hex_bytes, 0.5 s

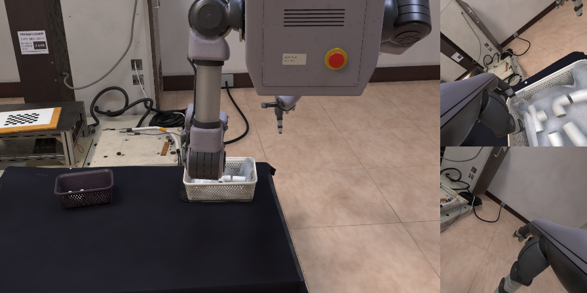R 219 782 1830, 1 96 27, 6 -28 96, 96, tips 15 -12 123, 26 105 124, 5 106 125, -16 106 122, -40 102 103. L -91 787 1541, 0 100 0, 20 0 -98, 21, tips 15 -21 125, 23 -71 126, 5 -43 74, -11 -40 66, -27 -38 59. Base. Camera 1210, -1 44 90, 100 2 0

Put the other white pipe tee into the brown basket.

8008008008008008000008008008008008008008008008008008008008008008009187FD9BD800800800C9A7FF7F48007FF80C800800800800800800800800800800800800800
